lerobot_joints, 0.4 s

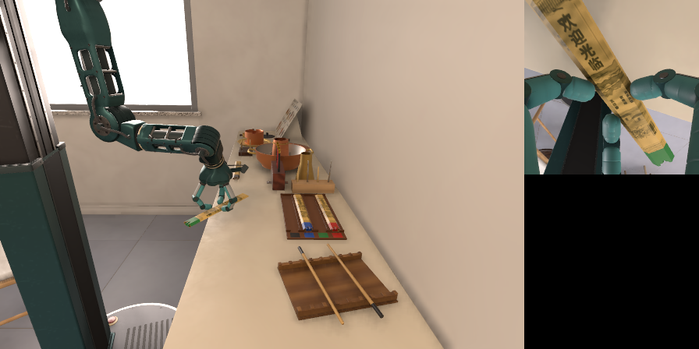R joints 29 -1 91 40 -92 87, 361 -75 59, 0 0 -100, -42 -91 0, 37, tips 0 -26 136, 24 14 137, -22 13 135. Torso joints 833. Base. Camera 257 -848 460, 29 89 -35, 95 -30 1
{"j1.pos": 28.8, "j2.pos": -1.2, "j3.pos": 91.0, "j4.pos": 39.8, "j5.pos": -92.3, "j6.pos": 86.6, "grip.pos": 25, "thumb_x.pos": 0.0, "thumb_y.pos": -26.3, "thumb_z.pos": 135.7, "index_x.pos": 24.3, "index_y.pos": 14.1, "index_z.pos": 136.6, "middle_x.pos": -22.0, "middle_y.pos": 12.7, "middle_z.pos": 135.3, "t1.pos": 832.6, "forward.pos": 0.0, "left.pos": 0.0, "turn_left.pos": 0.0}

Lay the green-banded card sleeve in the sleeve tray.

{"j1.pos": 28.9, "j2.pos": -1.0, "j3.pos": 90.6, "j4.pos": 39.8, "j5.pos": -92.3, "j6.pos": 86.6, "grip.pos": 22, "thumb_x.pos": 0.0, "thumb_y.pos": -24.8, "thumb_z.pos": 134.5, "index_x.pos": 21.3, "index_y.pos": 12.0, "index_z.pos": 135.3, "middle_x.pos": -21.0, "middle_y.pos": 11.7, "middle_z.pos": 134.8, "t1.pos": 832.6, "forward.pos": 92.0, "left.pos": -5.8, "turn_left.pos": -7.7}
